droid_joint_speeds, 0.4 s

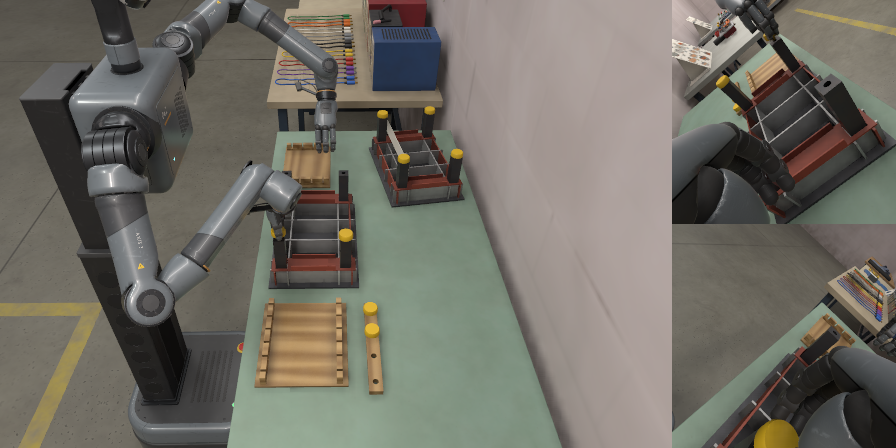R joints 6 39 -28 137 67 -87 -41, 349 -71 185, 0 1 -100, -16 99 1, 29, tips 16 24 123, 26 69 124, 6 69 124, -13 42 57. L joints 80 91 -106 99 146 -54 -97, 462 358 177, 1 -1 -100, -1 100 -1, 44, tips 17 -16 124, 26 -77 124, 6 -77 125, -15 -77 121. Torso joints 788. Base. Camera 489 -1073 1044, 1 76 -64, 100 -2 -1

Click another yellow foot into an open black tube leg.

[-0.02, 0.00, -0.02, -0.03, -0.02, 0.03, -0.03, 0.86, 0.000, 0.000, 0.000, 0.000, 0.000, 0.000, 0.000, 0.000, 0.000, 0.000, 0.000, 0.000, 0.00, 0.00, 0.00, 0.00, 0.00, 0.00, 0.00, 0.54, 0.000, 0.000, 0.000, 0.000, 0.000, 0.000, 0.000, 0.000, 0.000, 0.000, 0.000, 0.000, 0.000, 0.000, 0.000, 0.000]
